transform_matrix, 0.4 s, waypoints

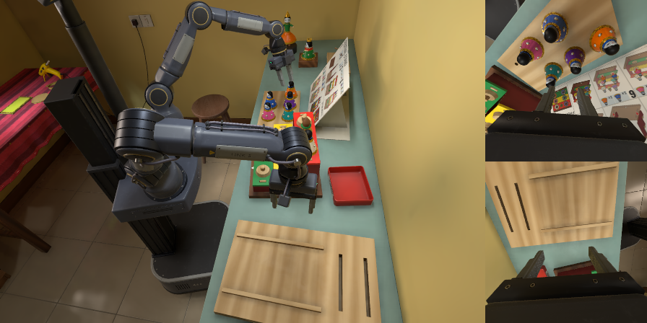R 469 -409 1022, 0 1 -100, -93 36 0, 86. L 609 281 978, 18 -29 -94, 84 54 0, 43. Base. Camera 361 -833 1670, -1 69 -72, 99 -11 -12
right matrix: -0.363 -0.932 0.002 0.469 -0.932 0.363 0.007 -0.409 -0.007 0.001 -1.000 1.022; gripper: 0.086
left matrix: -0.505 0.843 0.184 0.609 0.793 0.537 -0.287 0.281 -0.341 0.001 -0.940 0.978; gripper: 0.043
base: 0.000 0.000 0.000

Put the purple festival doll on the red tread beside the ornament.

right matrix: -0.356 -0.934 0.001 0.469 -0.934 0.356 0.003 -0.409 -0.003 0.000 -1.000 1.021
left matrix: -0.438 0.884 0.164 0.616 0.829 0.467 -0.307 0.312 -0.348 0.002 -0.938 0.943
